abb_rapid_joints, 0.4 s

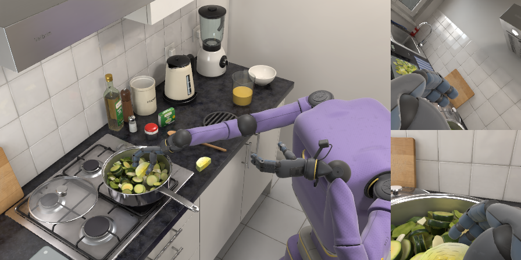R joints 78 10 -43 41 15 -53 86, 813 -220 1012, 52 37 -77, 66 -74 9, 46, tips 17 9 106, 26 71 107, 7 71 107. L joints 81 47 -28 137 -125 76 -44, 450 142 1335, 38 -92 -7, -92 -38 7, 83, tips 17 11 104, 26 -92 107, 7 -92 107. Torso joints 323. Camera 849 1027 2173, -15 -77 -62, -98 20 -1
T_ROB_R: MoveAbsJ [78.1,10.4,-42.9,41.1,14.6,-52.9,85.7], vmax, fine, tool0;
T_ROB_R: g_MoveTo 46.3;
T_ROB_R: Set_thumb [16.8,9.1,105.7];
T_ROB_R: Set_index [26.3,71.0,106.8];
T_ROB_R: Set_middle [7.2,71.0,106.8];
T_ROB_L: MoveAbsJ [80.9,47.4,-28.0,136.6,-125.3,75.5,-44.1], vmax, fine, tool0;
T_ROB_L: g_MoveTo 82.6;
T_ROB_L: Set_thumb [16.7,10.8,104.2];
T_ROB_L: Set_index [26.3,-91.7,106.6];
T_ROB_L: Set_middle [7.2,-91.7,106.6];
Set_torso [322.8];

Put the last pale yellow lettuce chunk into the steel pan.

T_ROB_R: MoveAbsJ [79.5,15.1,-44.4,52.5,18.3,-62.2,86.3], vmax, fine, tool0;
T_ROB_R: g_MoveTo 52.9;
T_ROB_R: Set_thumb [16.8,3.2,105.7];
T_ROB_R: Set_index [26.3,77.0,106.8];
T_ROB_R: Set_middle [7.2,77.0,106.8];
T_ROB_L: MoveAbsJ [81.0,47.4,-27.9,136.6,-125.3,75.6,-44.1], vmax, fine, tool0;
